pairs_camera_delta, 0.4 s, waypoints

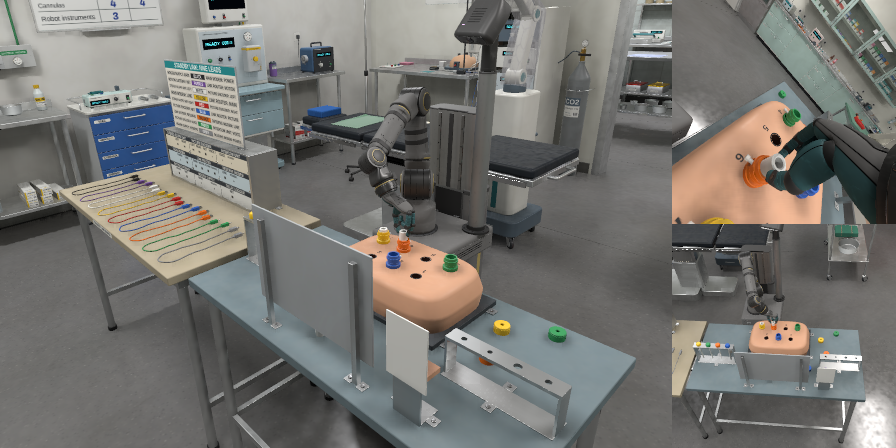R 189 20 1381, 4 92 40, 67 27 -69, 10, tips 13 24 104, 13 56 105, 6 37 56. Base. Camera 757, -4 -91 -40

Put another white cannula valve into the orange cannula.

position x=+1 y=+11 z=+5 rotation rx=+0.0 ry=+0.1 rz=+0.0 grip=-10 thumb thumb_x=+0 thumb_y=+4 thumb_z=-1 index index_x=+1 index_y=-5 index_z=-1 middle middle_x=+0 middle_y=+0 middle_z=+0 | base forward=+0 left=+0 turn_left=+0.0
